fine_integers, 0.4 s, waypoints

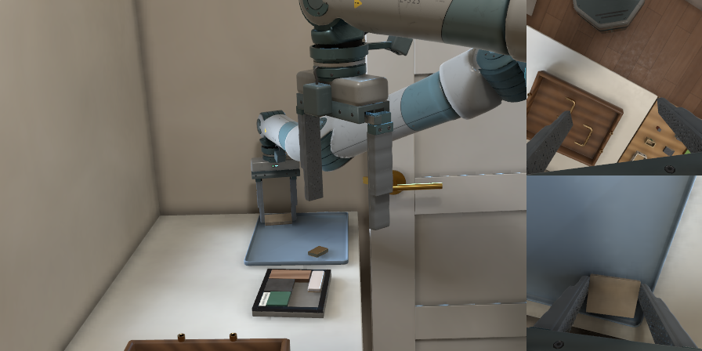R 188 -926 24, 0 0 -100, 88 -48 0, 74. L 601 -43 398, 0 0 -100, 0 100 0, 128. Base. Camera 1104 654 706, -46 -84 -29, -86 50 -7
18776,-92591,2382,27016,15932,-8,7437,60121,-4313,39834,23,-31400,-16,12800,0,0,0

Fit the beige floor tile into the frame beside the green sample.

19388,-91408,5048,27697,14724,-9,6600,60119,-4324,39833,21,-31409,0,12800,-4,-1,2
